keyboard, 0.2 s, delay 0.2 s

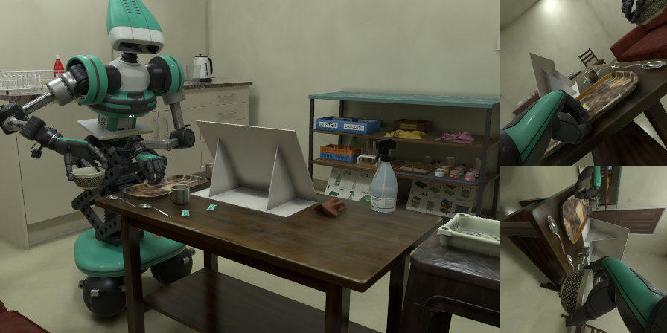R -508 345 1418, 51 68 -53, 73 0 69, 92, tips 16 -7 124, 21 100 126, 4 98 126, -13 96 122, -28 97 106. L -377 454 1746, 30 88 -38, -60 48 64, 0, tips 16 -39 124, 21 -53 124, 4 -52 125, -12 -51 119, -27 -51 108. Base. Camera 1092, 0 22 98, 100 0 0

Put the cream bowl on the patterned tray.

R> x15 L> w1 z2 thumb 0 2 1 index 1 -2 0 middle 0 -2 0 ring 0 -3 0 little 0 -4 -1
